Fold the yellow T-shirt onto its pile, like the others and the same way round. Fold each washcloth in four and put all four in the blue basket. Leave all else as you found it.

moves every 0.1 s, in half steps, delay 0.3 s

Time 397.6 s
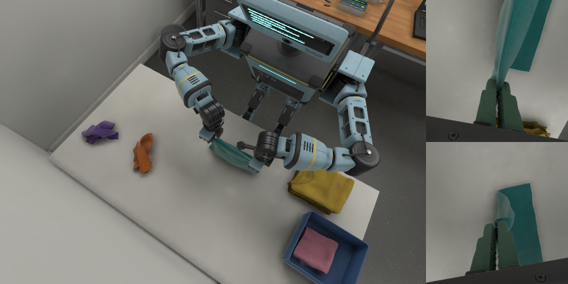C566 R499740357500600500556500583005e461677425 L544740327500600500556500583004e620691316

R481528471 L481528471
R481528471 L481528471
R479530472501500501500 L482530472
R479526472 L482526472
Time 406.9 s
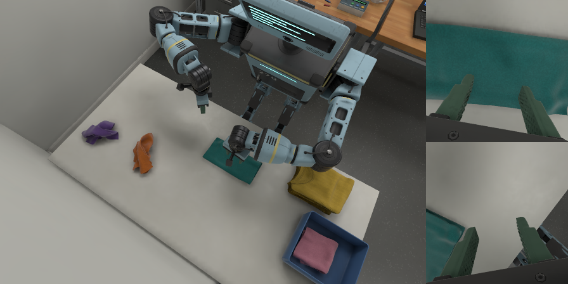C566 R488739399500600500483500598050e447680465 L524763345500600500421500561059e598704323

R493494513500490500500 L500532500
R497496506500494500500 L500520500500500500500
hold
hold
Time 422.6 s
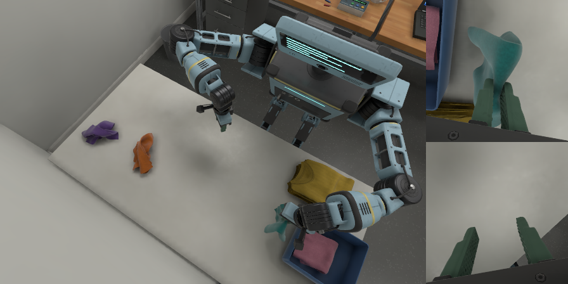C566 R509737374501600500468500595050e469682441 L566733272487599509418484555010e646693288

L529506481504500507500
L530506479504500507500
L530504479504500507500e533504500
L532506480504500507500e533502500
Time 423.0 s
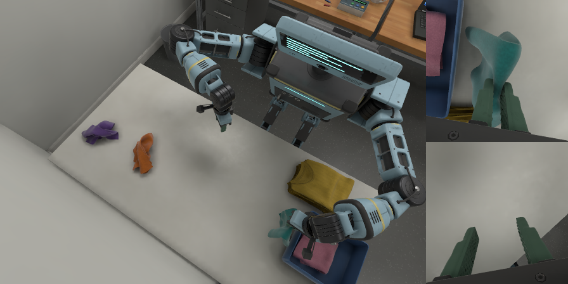C566 R509737374501600500468500595050e469682441 L570735267481597513419478555010e651696288

L533506479504500507500
L533508479504500507500
L530508479504500507500
L530508479506500505500
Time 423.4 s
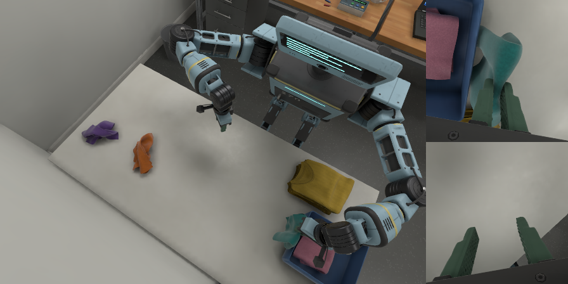C566 R509737374501600500468500595050e469682441 L577736263476596516421471554010e658697288

L530512479504500504500
L530516479
L529520481500500503500
L529522481
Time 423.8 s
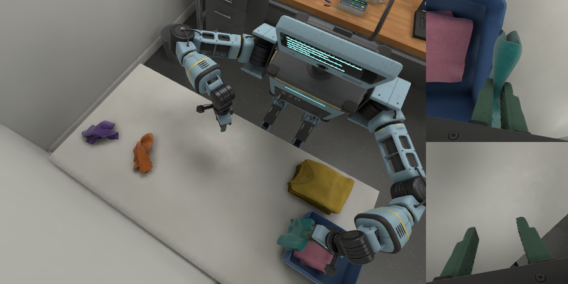C566 R509737374501600500468500595050e469682441 L584738258472594519422466552010e664700288

L528522482501500501500
L528522482501500501500
L525526485
L523528484
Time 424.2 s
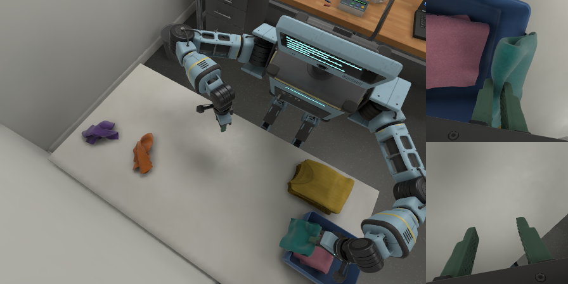C566 R509737374501600500468500595050e469682441 L591742254470593520423464552010e668702289

L523526484
L523526484
L523524484499500499500e511498502
L525522485497500497500e510498501
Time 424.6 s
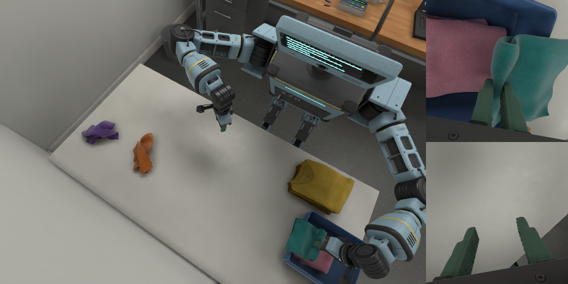C566 R509737374501600500468500595050e469682441 L596747250469593521423463552010e671704289

L526518483497500494500
L526518483497500494500
L525518482497500494500
L526516483497500494500
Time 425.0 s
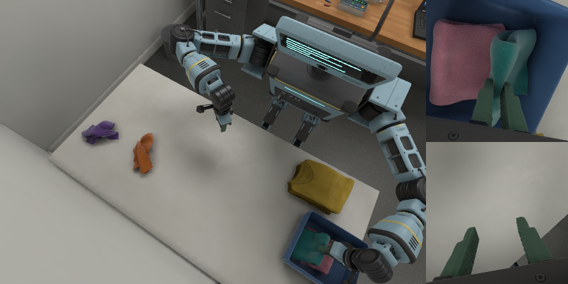C566 R509737374501600500468500595050e469682441 L601753247470593520423464552010e673705290

L526512483494500492500
L526512483493500490500
L525510482493500490500
L525510482491500489500
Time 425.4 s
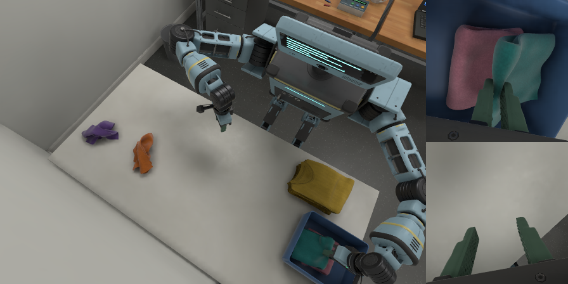C566 R509737374501600500468500595050e469682441 L607757243474595518421468553010e673706290

L523508484492500488500
L522506485494500489500
L514502491
hold
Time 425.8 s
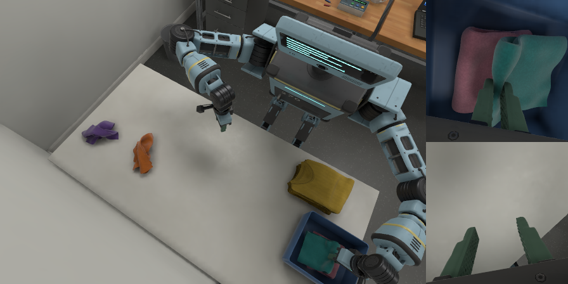C566 R509737374501600500468500595050e469682441 L613759239481597513419477555010e674706290

L500500500
hold
hold
hold
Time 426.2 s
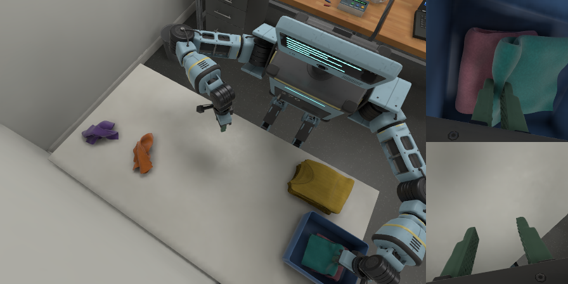C566 R509737374501600500468500595050e469682441 L616760237486598510418483555010e674705290

hold
L499502501
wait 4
L503498497496500496510
L504496496493500490520
L507496496491500489500
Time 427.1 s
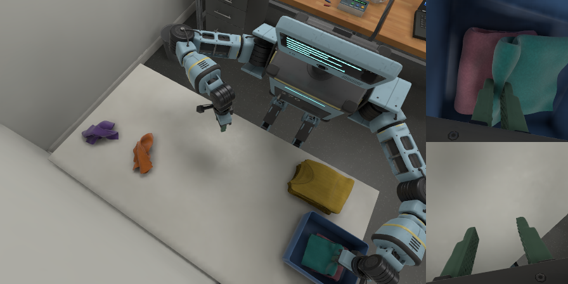C566 R509737374501600500468500595050e469682441 L616760237486598510418483555010e674706290

L507496496491500489500
L508496494492500488500
L508498494494500489500
L510498493496500493500
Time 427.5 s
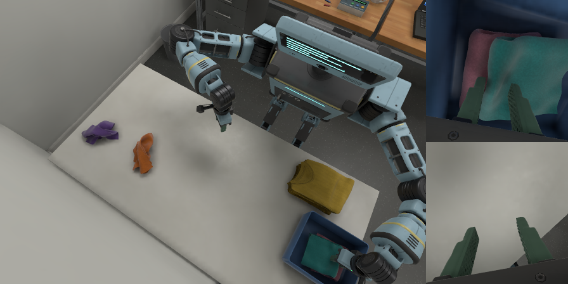C566 R509737374501600500468500595050e469682441 L617759236492600505418491556030e674705290

L512498492497500494500
L512494492
L511490494
L508474494e503482500
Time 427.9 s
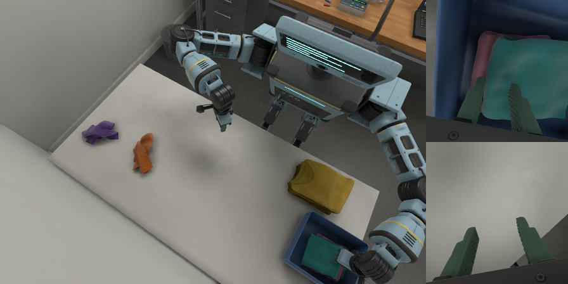C566 R509737374501600500468500595050e469682441 L619759235499600500417499556030e673704290

L506456497
L500432500
L496422504500500500507
L492436517
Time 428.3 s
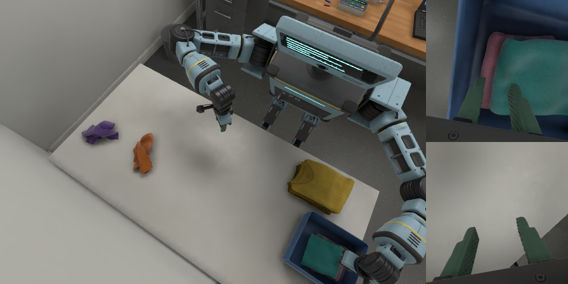C566 R509737374501600500468500595050e469682441 L621754233500600500417500556030e674702290

L490462532500500500513
L486468542
L483462550500500500512
L482458557e517482505
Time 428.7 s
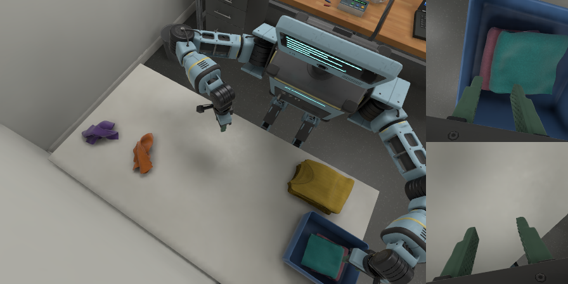C566 R509737374501600500468500595050e469682441 L620740236500600500417500556044e674696290

L481458562501500499512e514480505
L482458557
L482462554503500500507
L485466546501500501500
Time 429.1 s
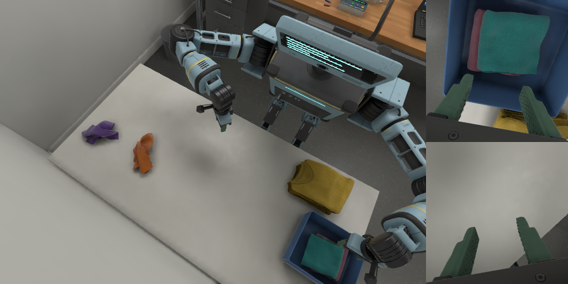C566 R509737374501600500468500595050e469682441 L616732248500600499417500556068e678694291

L490474537
L494486521
hold
hold
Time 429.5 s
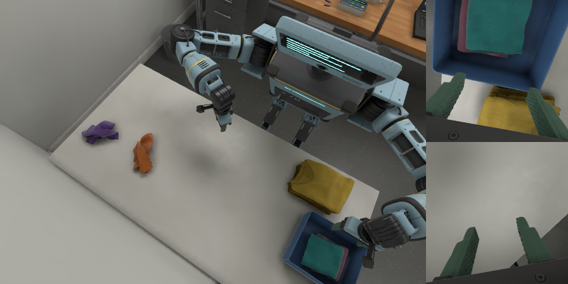C566 R509737374501600500468500595050e469682441 L613724259500600499417500556080e680690291

hold
hold
B500498500
B500495500
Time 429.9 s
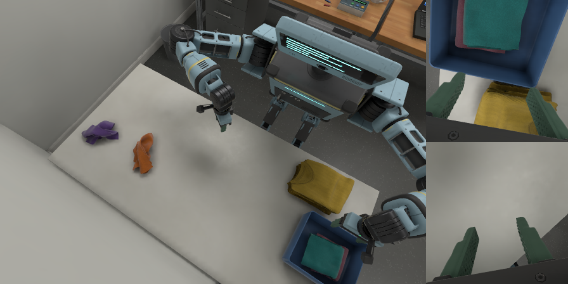C566 R509737374501600500468500595050e469682441 L612723261500600500417500556080e680690291

B501493500
L499498501 B501490500
B501487500
B501484500
B502482500
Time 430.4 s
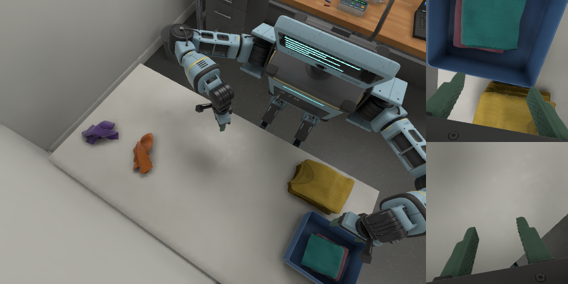C566 R507737375500600500468500595050e468682442 L611723261500600500417500556080e678690292

B502479500
B502477501
B502475501
B503472500
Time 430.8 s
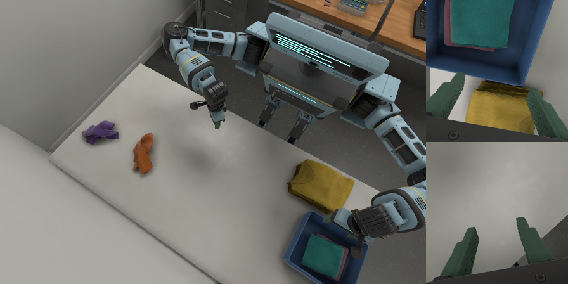C566 R502737378500600500468500595050e462682445 L605723265500600500417500556080e672690295

B503470500
B503468500
B503467501
B503466501
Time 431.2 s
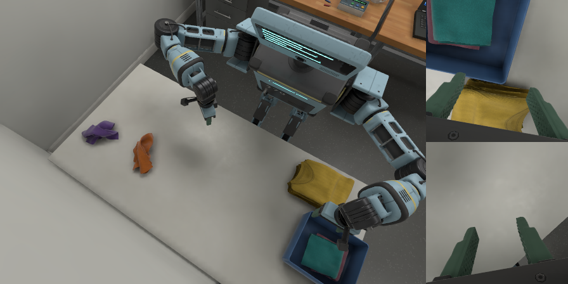C566 R492737383500600500468500595050e452682450 L596723270500600500417500556080e663690301

B503464500
B503463500
B503462500
B504461501
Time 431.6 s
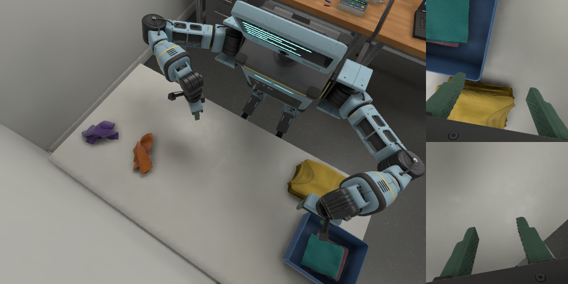C566 R479737390501600500468500595050e439682456 L583723277500600500417500556080e650690308

B504461501
B503461501
B503461500
B504461500
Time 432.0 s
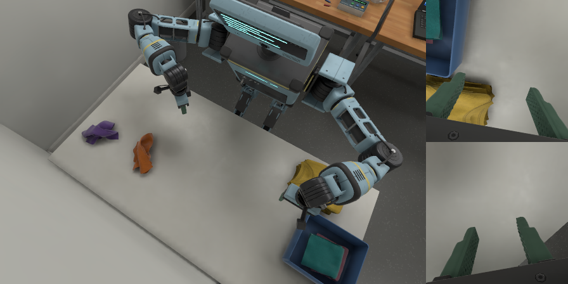C566 R464737398501600500468500595050e424682464 L568723285500600500417500556080e635690316

B504461500
B503462501
B503463501
B503464500
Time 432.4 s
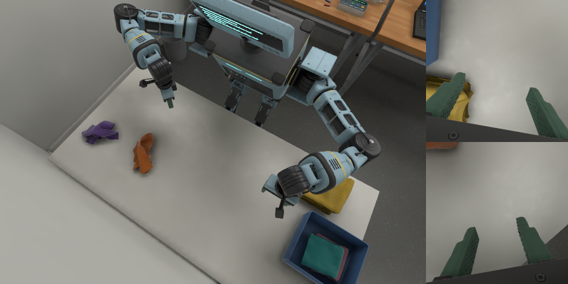C566 R449737406501600500468500595050e409682472 L553723293500600500417500555080e620690324

B503466500
B503467500
B503468501
B503470501
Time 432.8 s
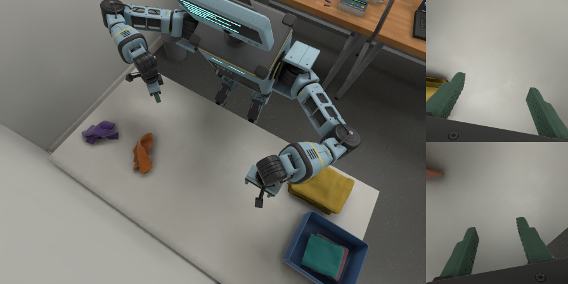C566 R434737413501600500468500595050e394682480 L539723301500600500417500555080e606690332

B503473500
B502475500
B502477500
B502479500
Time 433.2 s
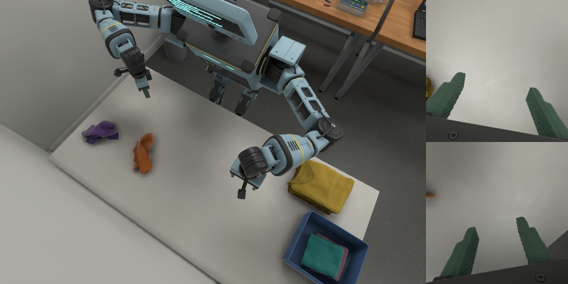C566 R422737420501600500468500595050e381682486 L526723307500600500417500555080e594690338

B502482500
B501485501
B501487500
B501490500
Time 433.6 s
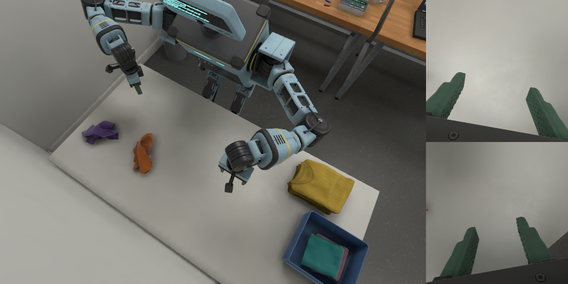C566 R413737424501600500468500595050e372682491 L517723312500600500417500555080e584690343

B501493500
B500496500
hold
hold
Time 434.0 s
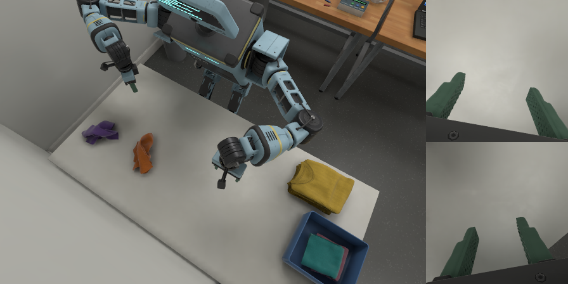C566 R408737427501600500468500595050e367682493 L512723315500600500417500555080e579690346

hold
hold
hold
hold
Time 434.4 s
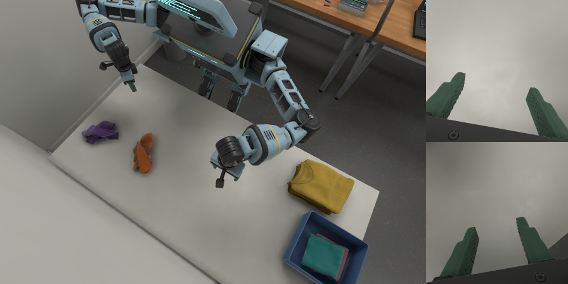C566 R407737428501600500468500595050e366682494 L511723315500600500417500555080e578690346

R505500491500496500500 L483504506500508500497
R511502480500490500500 L464508513500516500500
R513504471500486500500 L450512516500520500496
R516504468500486500500 L443514518500522500494
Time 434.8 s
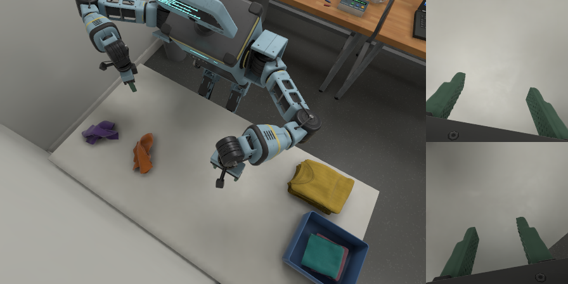C566 R407737427501600500467500594050e366682494 L511723315500600500417500556080e578690346

R519504465500484500500 L437516521500526500500
R520504461500482500500 L432516524500528500496
R523504458500480500500 L424518525500532500500e439500492
R524504457499478501500 L420520527500534500496e436496495
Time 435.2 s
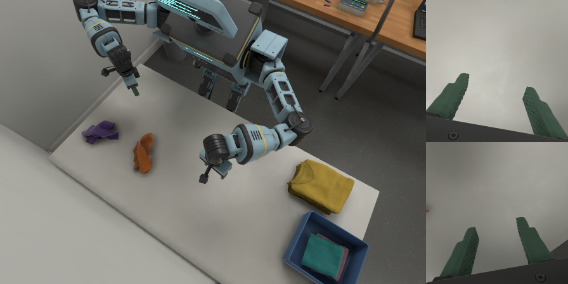C566 R410737421501600500458500591050e367681487 L499726319500600500427500568071e571691345

R522504455499478501500 L419518528500534500500e433502498
R521504454499478499500 L417518527500534500496
R522506455499478499500 L417520527500534500500
R524506457500480500500 L420520527501532501496
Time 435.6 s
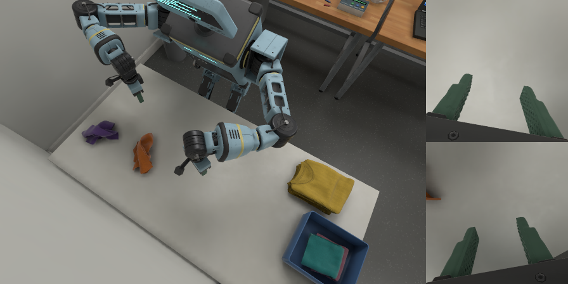C566 R415738412500600500444500583050e369681476 L483730325500600500446500584063e558691343

R523504458500480500500e520492455 L423518527500530503500
R521504460499480501500e518494460 L429516524499530501497e438500514
R517502464499482501500 L434514521500528500500
R516502468500486500500 L440512521500524500500
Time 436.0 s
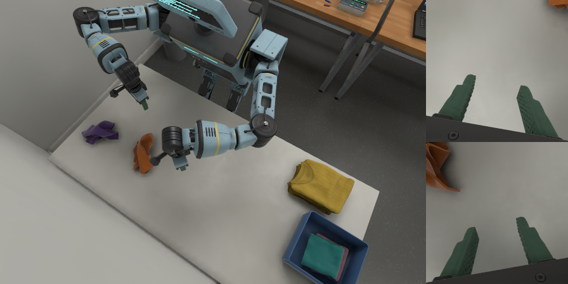C566 R420739402500600500431500573050e372681464 L465734331500600501469499595055e541693344

R515506473500488500500 L450516519500520500500
R513502477499488499500 L458510513499518501500
R508500486 L476504508
L492500503499504501497
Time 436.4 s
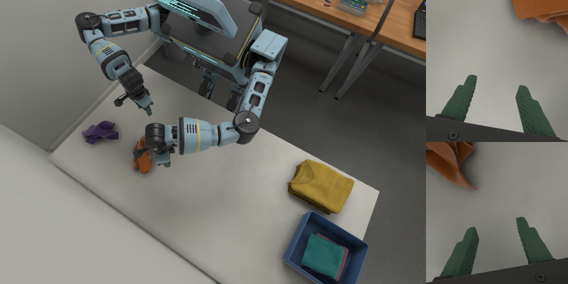C566 R424740394500600501423500563050e376680456 L451737336501600501488500599052e527693347

L500500500500500500497
hold
hold
hold
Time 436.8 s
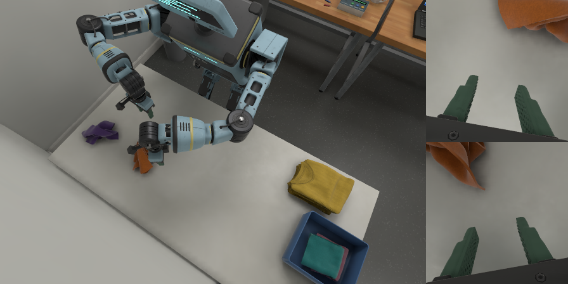C566 R426740392500600500420500560050e378681453 L446738337500600500495500600049e522694349

hold
L501498499
L503498497
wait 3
R501510493497500503500 L487510499
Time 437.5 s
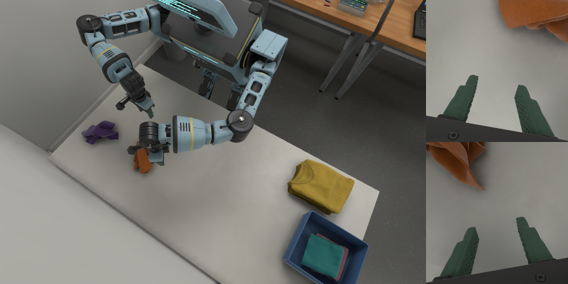C566 R425740392501600500420500560050e378681453 L447738337500600500495500600049e522694349

R502522486493500507500 L474520498500502500497
R504530481489500509500 L462528497
R503534479489500509500 L455532496499502501497
R503538476488500510500 L452536496
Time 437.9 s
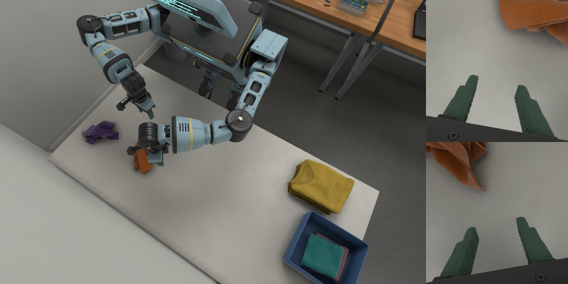C566 R426742391499600498420500560050e378681453 L445739336500600500495500600049e521694350

R505540472485500510500 L452536496499502501500
R505538474486498509500 L452534496
R505534477489498509500 L453532495500502500497
R503530479489500509500e511506483 L459528497500504500500
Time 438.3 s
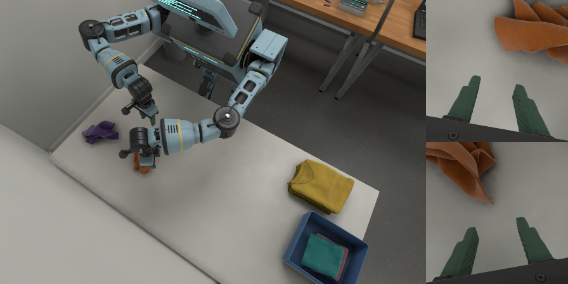C566 R426750386491599489420500560050e379684449 L435747336500600500496500600043e511697355

R504524484490500507500e509502487 L469522498e452504546
R501512493 L483512498e473496532
R501500496
hold
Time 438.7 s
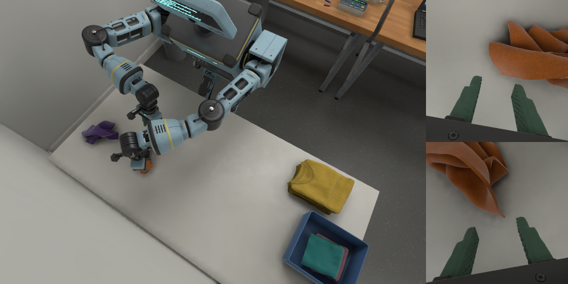C566 R427758381485597481420499560050e382686445 L426754335501600501498499600040e497700365

L499498499499500501500
hold
L500500500
hold
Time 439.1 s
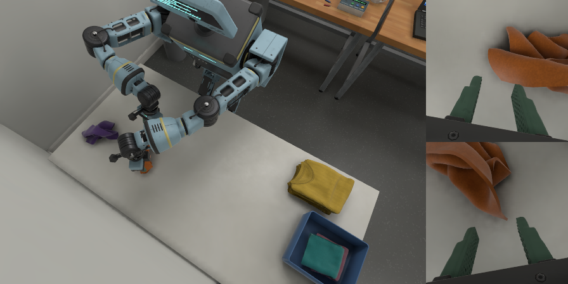C566 R428758380484597480420499560050e383687444 L424754335500600500499500600040e493700369

R499500501
R493498510500498500500 L504498501497494503500
R488496519500496500500 L513496504495490509500
R484494523501494499500 L519496506495486512500
R481492526501494499500 L520496511496484513497
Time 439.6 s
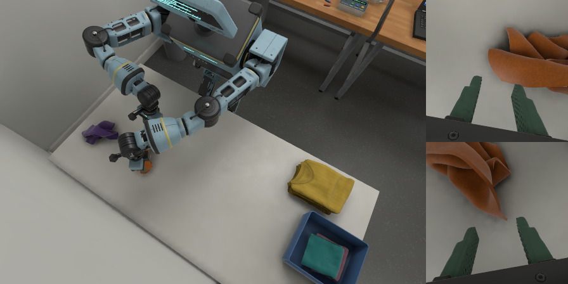C566 R427758380484597480420499560050e382687444 L424754335500600500498500600040e494700368

R480490530501492499500 L517496511493482516500
R480492533503492500500 L519496509492480517500
R479492532503492500500 L522496509494480519500
R477492533504490498500 L522496509494478519500
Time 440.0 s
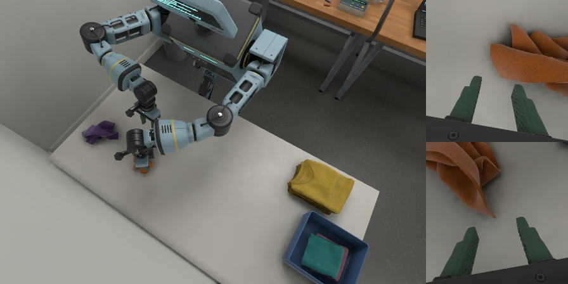C566 R424757385485597479418500557050e379686450 L428753336492600495488504599037e507701357

R479492532503490497500 L517498511492476520500
R478492529501490499500 L516498512492476520497
R480492525503488500500 L515498511492476520500e541502486
R482494522504488498500 L512498508491476522500e535500489
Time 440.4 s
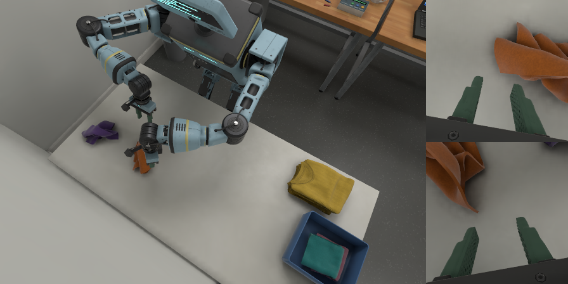C566 R419755392488597480414499551050e374685458 L432752338479597487472507596037e520702350

R485496519504490498500 L509502508489480520500
R485498516504490498500 L506508508491484519500
R485496513504490498500 L503512508492486517500
R488496513504492498500 L503516508492486517500
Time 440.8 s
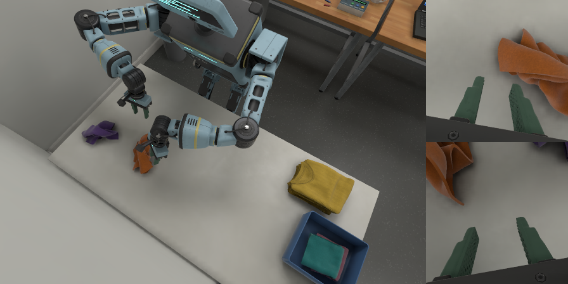C566 R415753398490598481410500543050e371685466 L435752340467591475453507588034e530703347

R488498513503492500500 L503522508492486517500
R489498512503492500500 L503526508493486516500
R492498509504492498500 L500526506492488514500
R495498506503492497500 L499526504492490514500
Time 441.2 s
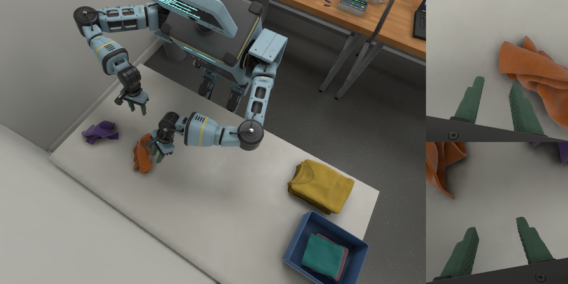C566 R412752401493598483407499537050e369685471 L436754342459584465442506582034e534707346

R496500504501494499500 L499526504493490513500
R496500504503494500500 L499524504495490512500
R497500503503494500500 L496522504496492510500
R499500501501496499500 L496520504496494507500e496514504
